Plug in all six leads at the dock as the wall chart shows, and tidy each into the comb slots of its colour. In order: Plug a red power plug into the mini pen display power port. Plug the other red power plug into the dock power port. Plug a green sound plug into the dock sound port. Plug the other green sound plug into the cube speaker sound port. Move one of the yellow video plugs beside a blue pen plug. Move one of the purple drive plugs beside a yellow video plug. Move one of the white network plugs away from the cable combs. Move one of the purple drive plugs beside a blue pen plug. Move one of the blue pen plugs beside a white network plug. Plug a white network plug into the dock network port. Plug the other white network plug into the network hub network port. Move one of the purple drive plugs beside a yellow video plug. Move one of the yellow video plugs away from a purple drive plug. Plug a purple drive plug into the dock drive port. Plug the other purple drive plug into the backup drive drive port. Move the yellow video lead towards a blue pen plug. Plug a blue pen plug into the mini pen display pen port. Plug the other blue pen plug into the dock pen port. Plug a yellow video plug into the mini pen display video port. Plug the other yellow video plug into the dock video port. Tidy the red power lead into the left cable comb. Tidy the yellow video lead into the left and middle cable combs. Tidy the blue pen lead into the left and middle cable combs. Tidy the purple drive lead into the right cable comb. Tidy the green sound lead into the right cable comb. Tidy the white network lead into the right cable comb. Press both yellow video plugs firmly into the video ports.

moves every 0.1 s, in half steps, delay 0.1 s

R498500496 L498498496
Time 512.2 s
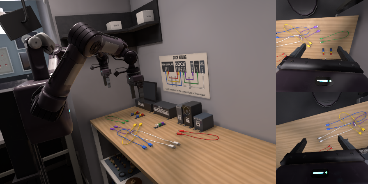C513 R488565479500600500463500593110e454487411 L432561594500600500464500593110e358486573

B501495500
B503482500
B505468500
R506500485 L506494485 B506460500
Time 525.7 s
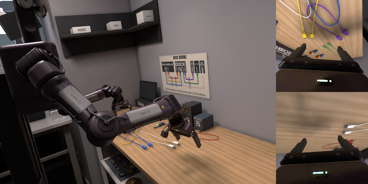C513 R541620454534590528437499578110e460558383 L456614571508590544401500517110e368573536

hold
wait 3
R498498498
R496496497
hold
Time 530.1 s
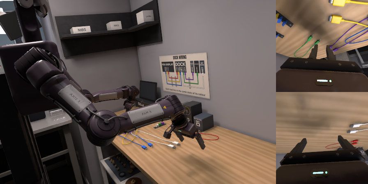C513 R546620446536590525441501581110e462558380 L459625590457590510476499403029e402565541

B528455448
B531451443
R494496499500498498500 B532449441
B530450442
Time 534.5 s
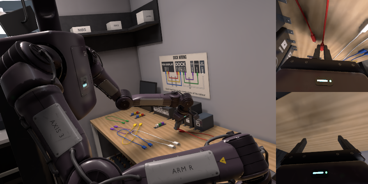C513 R572621351542590512472500596110e469558317 L539632524471590534424500435012e467565492

L483490526500536500500
L483490528500536500500
L483490526500536500500
L483490526500536500500
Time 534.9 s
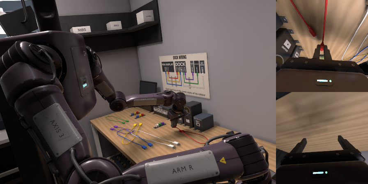C513 R572621351542590512472500596110e469558317 L536630530482590540409500458012e458567497

L483490526500536500500
L485488528500534500500
L485490528500536500500e475492525
L483490528500536500500
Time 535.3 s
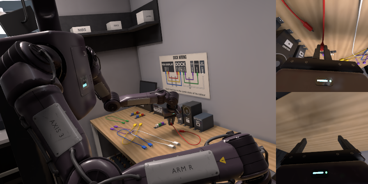C513 R572621351542590512472500596110e470558317 L533628536493590544401500485012e449568501

L483490526500536500500
L483490526500536500500
L483488526500536500500
L483490526500536500500
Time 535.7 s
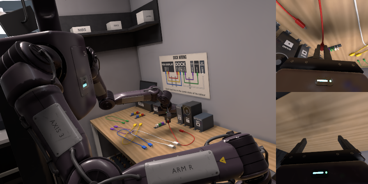C513 R572621352542590512472500596110e470558317 L529626543506590544401500513012e441565507

L483490526500536500500
L485488526500536500500
L485488526500536500500e474468536
L483490526500534500500
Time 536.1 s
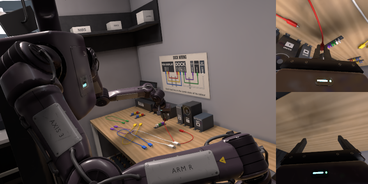C513 R572621352542590512472500596110e470558317 L526624549518590541408500540012e433561513

L483490528500536500500
L483490526500536500500
L483488526500536500500
L483488526500536500500
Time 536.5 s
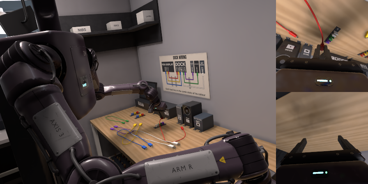C513 R572621352542590512472501596110e470558317 L523623555528590534423500564012e426553521

L483488526500536500500
L485490526500534500500
L485490524500532500500
L486490518500528500500
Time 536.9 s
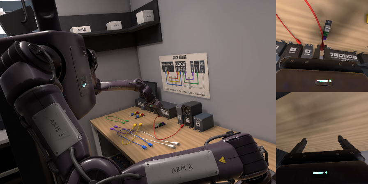C513 R572621352542590512472501596110e470558317 L520621561536590525443500582012e421546526

L490494513500520500500
L493496507500510500500
L496496501500504500500
hold
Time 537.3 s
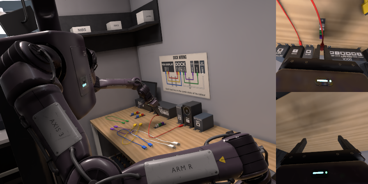C513 R572621352542590512472501596110e470558317 L519620564539590520454500589012e420543528

hold
B499502500
B496507500
B491515501
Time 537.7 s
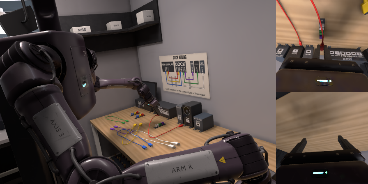C513 R572621352542590512472500596110e470558317 L518620564539590520455500589012e420542528

B487524502
B483532502
B479539503
B475544503
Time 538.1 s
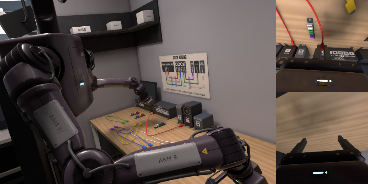C513 R566621364542590512471500596110e464558327 L511620576539590521454499589012e414542538

B473549504
B471553504
B469555504
B468556504
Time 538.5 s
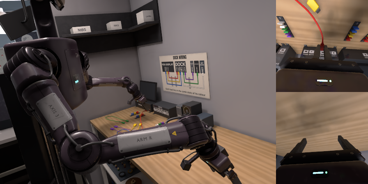C513 R554621389542590513470500595110e454558350 L497620600539590521453500588012e401542560

B468557504
B469557504
B470555504
B471551504
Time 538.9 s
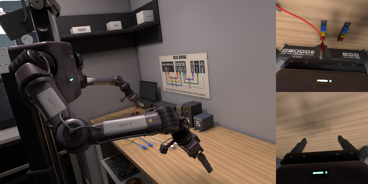C513 R540621417542590513469501595110e441558376 L481620627539590521452500588012e385542585

B474547503
B477542503
B480535503
B484528502
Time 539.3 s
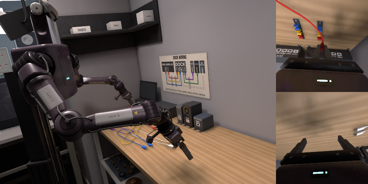C513 R529621438542590513468501595110e430558398 L468620648538590522451500587012e372542606

B489521501
B493513501
hold
hold
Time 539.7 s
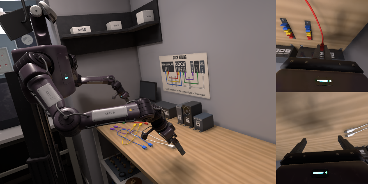C513 R525621447542590514467501595110e425557407 L462620657538590522451500587012e366543616

hold
hold
hold
hold
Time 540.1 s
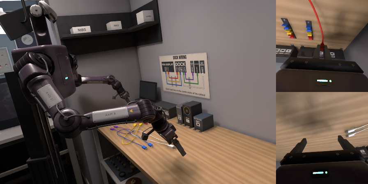C513 R526621446541590514467500595110e425558407 L463620656538590522451500587012e366542616

hold
hold
hold
hold
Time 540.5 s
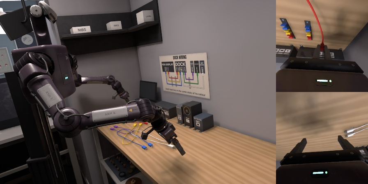C513 R525621447541590514467501595110e424558408 L462620656538590522451500587012e366542616

hold
L507504505
L520512512
L537520517
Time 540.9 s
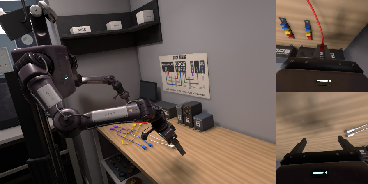C513 R525621446542590514467501595110e424558408 L464621657538590522451500587012e367543616

L549528524
L556528529
L554526527
L545518520502500498500
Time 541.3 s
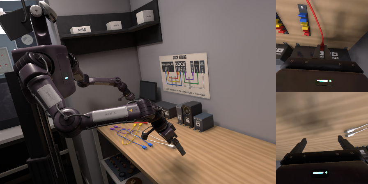C513 R525621447541590514467501595110e425558408 L475628663538590522451500587012e380545616

L532510516
L519504510
L511500505
hold
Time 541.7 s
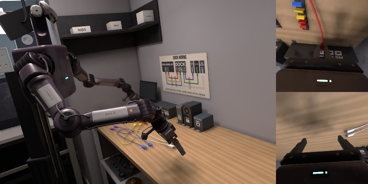C513 R525621446541590514467501595110e424558407 L483630667539590522451500587012e392547614

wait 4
L496496499
hold
hold
hold
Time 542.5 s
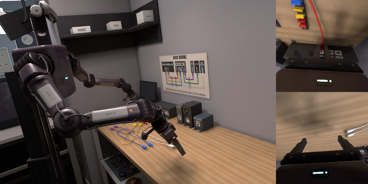C513 R525621446541590514467501595110e424558407 L483631667539589522451500587012e393547614

L500496498
L504496499
L506496501
L510496503498502500500
L513496506498502502500
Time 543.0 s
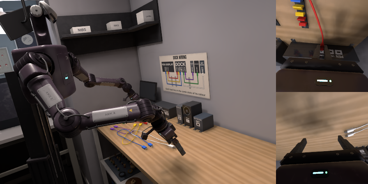C513 R525621446541590514467501595110e424558407 L484630668539589522451500587012e394547614

L513496506
L515494508
L517494510
L517496510510498485500
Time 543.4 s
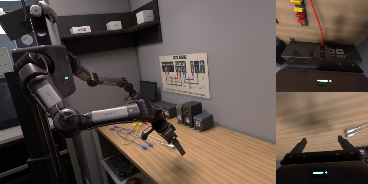C513 R525621446542590514467501595110e424558408 L486631669537591520452500588012e401546613

L515498508515498474500
L509494505506500487500
L509490505495500507500
L511490505495500509500
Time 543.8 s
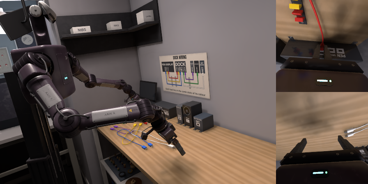C513 R525621446542590514467501595110e425558408 L487631670544587524451500587012e397548613

hold
L509492505501500496500
L509492505
hold
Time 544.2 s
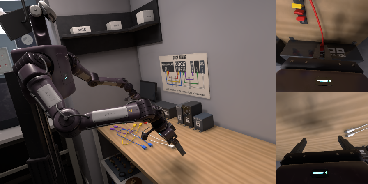C513 R525621446541590514467500595110e425558408 L487631670539590521451500587012e401546612

hold
L506492501
L502492500502500498500
L498492496
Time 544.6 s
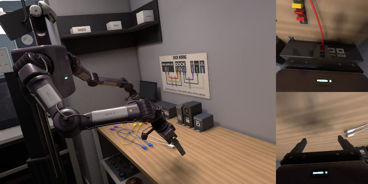C513 R525621446541590514467501595110e425558408 L487631670539590521451500587012e401546613

L493492495
L493492495500500500500
L495492495500500500500
hold
